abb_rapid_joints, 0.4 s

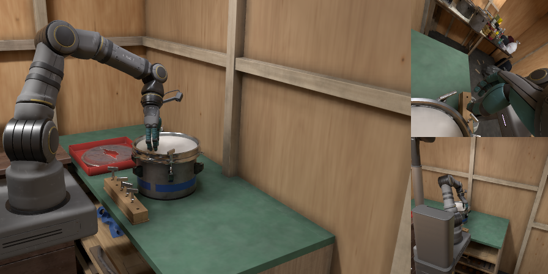R joints -57 31 -45 97 -4 88 141, 403 57 200, 3 -3 -100, -61 -79 1, 26, tips 14 20 105, 20 58 105, 5 58 105. Torso joints 568. Base. Camera -92 -998 618, 51 80 -32, 85 -53 2
MoveAbsJ [-57.0,30.5,-44.8,96.9,-4.3,88.5,140.8], vmax, fine, tool0;
g_MoveTo 25.6;
Set_thumb [14.3,19.9,104.7];
Set_index [19.5,57.8,105.1];
Set_middle [5.1,58.3,105.2];
Set_torso [568.5];
Set_base [0.0,0.0,0.0];

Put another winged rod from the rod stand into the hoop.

MoveAbsJ [-62.4,26.2,-42.8,114.5,4.7,79.2,152.1], vmax, fine, tool0;
g_MoveTo 24.7;
Set_thumb [13.0,20.7,104.7];
Set_index [19.5,57.2,105.0];
Set_middle [5.4,57.6,104.9];
Set_base [0.0,-0.1,0.0];
